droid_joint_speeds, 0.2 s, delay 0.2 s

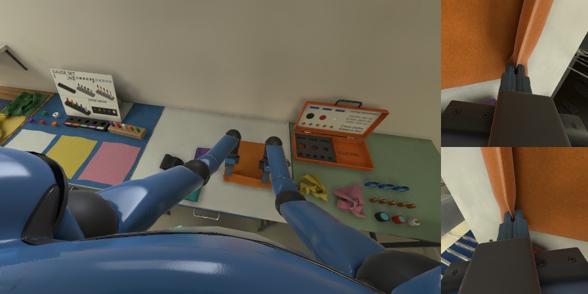R joints -6 24 54 2 -107 -85, 457 -166 831, -48 -1 -87, 87 1 -48, 5. L joints -20 34 37 10 -99 -69, 463 30 832, -49 -1 -87, -87 -2 49, 5. Torso joints 776. Base. Head 10 58. Camera 98 12 1688, 52 9 -85, 17 -98 0

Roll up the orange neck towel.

[0.00, -0.03, 0.07, 0.00, 0.02, 0.00, 0.85, 0.00, 0.00, 0.00, -0.02, 0.03, 0.00, 0.92, 0.000, 0.000, 0.000, 0.00, 0.00, 0.00]
